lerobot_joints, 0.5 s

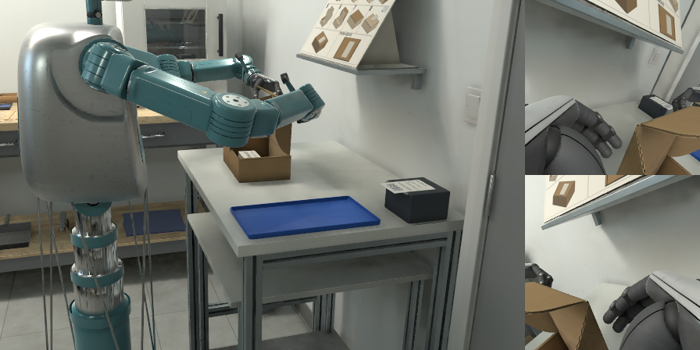R joints 70 44 -68 84 119 -38 18, 556 -89 1111, -24 83 -50, 96 28 0, 38, tips 15 20 124, 21 73 126, 4 74 125. L joints 70 33 -48 46 120 -77 -8, 583 190 1111, -41 -76 -50, -88 47 0, 38, tips 16 -20 125, 21 -73 126, 4 -73 125. Torso joints 384. Base. Camera -84 -1526 1442, 34 89 -30, 93 -35 1
{"right_j1.pos": 69.5, "right_j2.pos": 43.9, "right_j3.pos": -68.4, "right_j4.pos": 83.8, "right_j5.pos": 118.8, "right_j6.pos": -38.0, "right_j7.pos": 18.4, "right_grip.pos": 40, "right_thumb_x.pos": 15.3, "right_thumb_y.pos": 20.1, "right_thumb_z.pos": 124.4, "right_index_x.pos": 21.3, "right_index_y.pos": 73.3, "right_index_z.pos": 125.5, "right_middle_x.pos": 4.3, "right_middle_y.pos": 73.6, "right_middle_z.pos": 125.3, "left_j1.pos": 69.6, "left_j2.pos": 33.1, "left_j3.pos": -47.5, "left_j4.pos": 45.6, "left_j5.pos": 120.1, "left_j6.pos": -76.9, "left_j7.pos": -8.3, "left_grip.pos": 39, "left_thumb_x.pos": 15.5, "left_thumb_y.pos": -20.4, "left_thumb_z.pos": 124.6, "left_index_x.pos": 21.3, "left_index_y.pos": -73.4, "left_index_z.pos": 125.7, "left_middle_x.pos": 3.8, "left_middle_y.pos": -73.3, "left_middle_z.pos": 125.0, "t1.pos": 383.6, "forward.pos": 0.0, "left.pos": 0.0, "turn_left.pos": 0.0}

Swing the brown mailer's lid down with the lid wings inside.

{"right_j1.pos": 69.9, "right_j2.pos": 43.5, "right_j3.pos": -72.5, "right_j4.pos": 91.4, "right_j5.pos": 109.9, "right_j6.pos": -28.3, "right_j7.pos": 24.4, "right_grip.pos": 40, "right_thumb_x.pos": 14.8, "right_thumb_y.pos": 20.6, "right_thumb_z.pos": 124.9, "right_index_x.pos": 21.3, "right_index_y.pos": 72.8, "right_index_z.pos": 125.6, "right_middle_x.pos": 4.3, "right_middle_y.pos": 73.3, "right_middle_z.pos": 125.9, "left_j1.pos": 62.9, "left_j2.pos": 38.5, "left_j3.pos": -48.5, "left_j4.pos": 64.6, "left_j5.pos": 121.5, "left_j6.pos": -64.7, "left_j7.pos": -5.9, "left_grip.pos": 39, "left_thumb_x.pos": 15.5, "left_thumb_y.pos": -20.4, "left_thumb_z.pos": 124.6, "left_index_x.pos": 21.3, "left_index_y.pos": -73.3, "left_index_z.pos": 125.7, "left_middle_x.pos": 3.9, "left_middle_y.pos": -73.0, "left_middle_z.pos": 125.0, "t1.pos": 383.0, "forward.pos": -0.1, "left.pos": 0.2, "turn_left.pos": 0.0}
